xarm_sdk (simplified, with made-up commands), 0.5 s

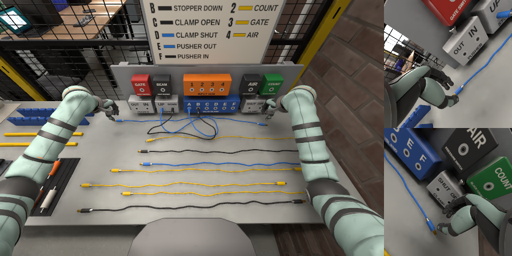R 588 -342 71, 0 -5 -100, 100 1 0, 22, tips 13 22 104, 20 56 105, 5 57 105. L 583 357 72, 0 5 -100, -100 -1 0, 23, tips 13 -22 104, 20 -57 105, 6 -57 105. Base. Head 0 45. Camera 134 0 552, 62 0 -79, 0 -100 0
right.set_servo_cartesian([587.6, -342.1, 70.9, 179.8, 3.2, 90.5])
right.set_gripper_position(230)
right.move_thumb(12.8, 22.1, 104.3)
right.move_index(20.3, 56.1, 104.9)
right.move_middle(5.4, 56.8, 105.3)
left.set_servo_cartesian([582.9, 356.6, 71.5, 180.0, 2.9, -89.6])
left.set_gripper_position(238)
left.move_thumb(12.7, -21.7, 104.0)
left.move_index(20.2, -57.0, 105.4)
left.move_middle(5.6, -56.9, 105.1)
base.move(0.0, 0.0, 0.0)
head.move(-0.1, 45.0)

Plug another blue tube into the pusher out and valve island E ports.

right.set_servo_cartesian([591.4, -335.4, 27.3, 179.7, 3.0, 76.2])
right.set_gripper_position(228)
right.move_thumb(13.0, 22.3, 104.5)
right.move_index(20.4, 56.3, 104.9)
right.move_middle(5.4, 57.0, 105.3)
left.set_servo_cartesian([609.0, 355.6, 27.9, 180.0, 2.9, -89.6])
left.set_gripper_position(242)
left.move_thumb(12.7, -21.5, 104.1)
left.move_index(20.2, -57.2, 105.5)
left.move_middle(5.7, -57.1, 105.4)
